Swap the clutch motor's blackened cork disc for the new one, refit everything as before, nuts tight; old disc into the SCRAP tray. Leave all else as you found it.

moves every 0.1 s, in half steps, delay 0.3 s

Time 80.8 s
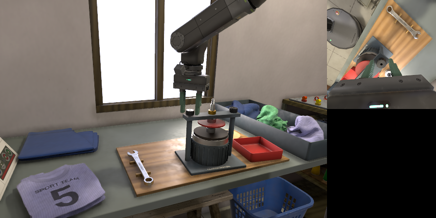C516 R521555434500600500422500563042e570440379

R502498500500608502500
R502498498502608502500
R504498498500602500460
R502498498500564500460
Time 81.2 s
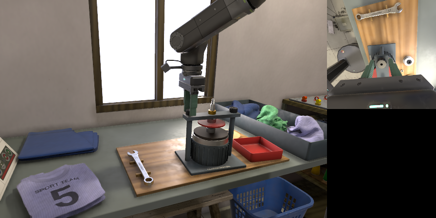C516 R521555434500600500493500600042e570440379

R502498500500524500460
R502498498500502500465
R502498498500490500500
R502498498500466500500
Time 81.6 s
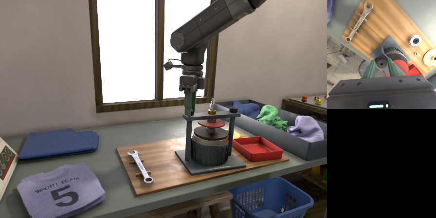C516 R521555434500600500542500591028e570440379

R502498498500438500500
R502498498500414500500
R502498498500400500500
R502498498500394500500
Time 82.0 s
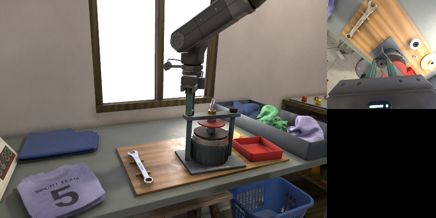C516 R521555434500600500518500598028e570440379

R502496498500392500500
R502496498500392500500
R502496498500392500500
R502496498500390500500
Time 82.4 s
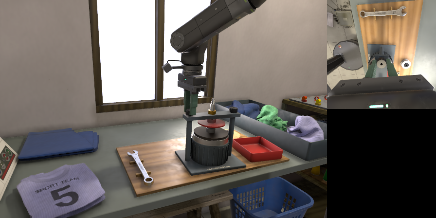C516 R521555434500600500443500582028e570440379

R502496498500390500500
R502496498500392500500
R502496498500392500500
R502496498500392500500
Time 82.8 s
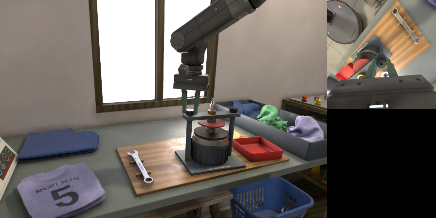C516 R521555434500600500401500513028e570439379

R502494498500392500500
R502494498500392500500
R502494498500392500500
R500494498500390500500
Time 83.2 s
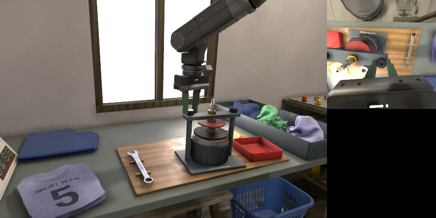C516 R521555434500600500422500437028e570439379

R500494498500390500500
R500494498500392500500
R500494498500392500500
R502494498500392500500
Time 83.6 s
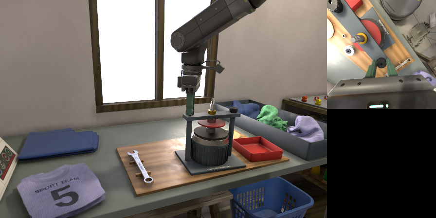C516 R521555434500600500494500400028e570439379

R502492498500392500500
R502492498500392500500
R500492498500390500500
R500492498500390500500
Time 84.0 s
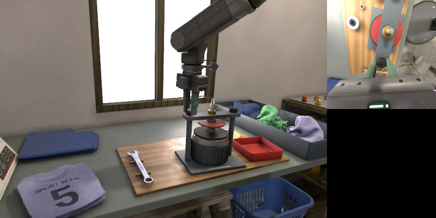C516 R521555434500600500561500421028e570439379

R502498498500392500500
R502500498500392500500
R502498498500394500500
R502498498500408500500
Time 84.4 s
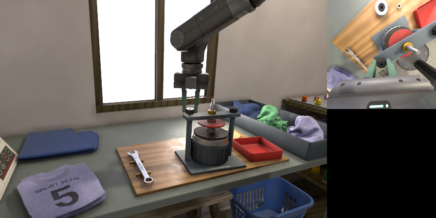C516 R521554434500600500600500502028e570439379

R502498500498428500500
R502498498498458500500
hold
hold
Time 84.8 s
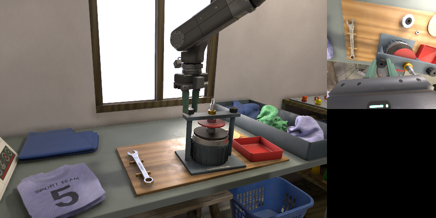C516 R521554434501600500576500565028e570439379

hold
R502476498500508502500
R499454492500522502500
R486446471500548500500
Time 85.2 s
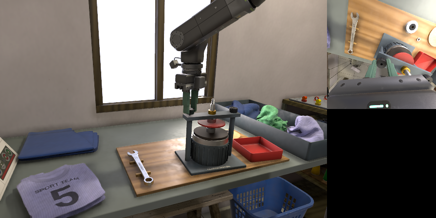C516 R521554434501600500572500570028e570439379

R474456448500572498500
R463490431500588500500
R459524425500594500500
R465552433500596500500
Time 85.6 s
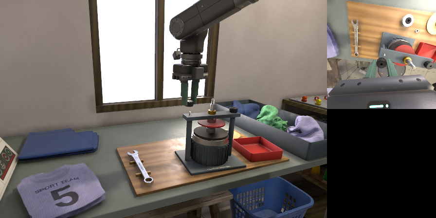C516 R517544428500600500591500541028e573435373

R472570446500598500500
R481578458500598502500
R486582469500598502500
R490584477500598500500
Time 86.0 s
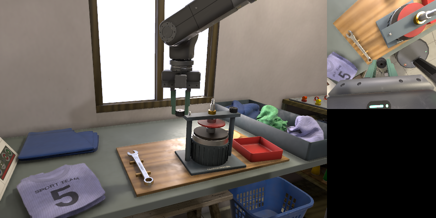C516 R509554414501600500595499470028e566438369

R493586481500600500500
R497584486500600502500
R499582490500598502500
R500582494500596500500
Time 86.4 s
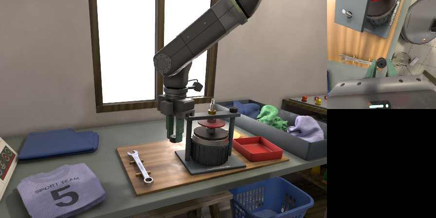C516 R506573408501600500550500413028e556446370

R500578496500588500500
R500564498500562500500
R502548500500534502500
R502534500502514502500
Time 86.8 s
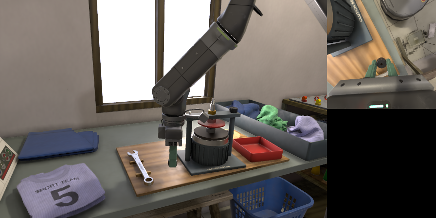C516 R506592407500600500481500402028e546457373

R504522498
R502508498500500500500
R502500500
hold
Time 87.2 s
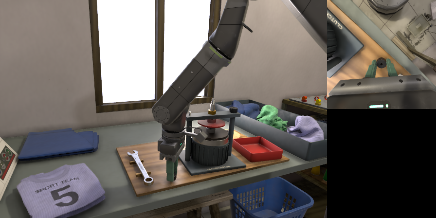C516 R506600407500600500465500406028e543462374

hold
hold
hold
R502498498500500500513
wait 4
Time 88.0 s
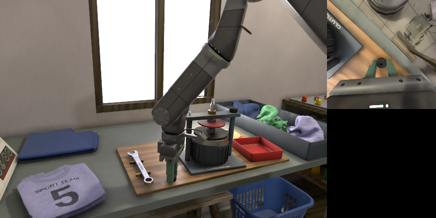C516 R506601407500600500465500406028e542463374

hold
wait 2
R502470500500504500500
R502440500500514500500
R504414502500540500500
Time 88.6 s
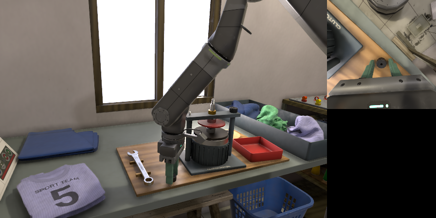C516 R506601407500600500465500406041e542463374

R508400503500568500500
R512392505500582500500
R515392509500586500500
R523394514500588500500
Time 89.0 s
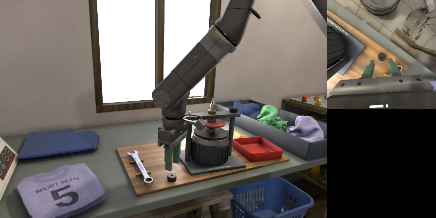C516 R506584407500600500439500421041e550452371

R529396518500590500500
R538402523500592500500
R546408529500594500500
R557416538500596500500
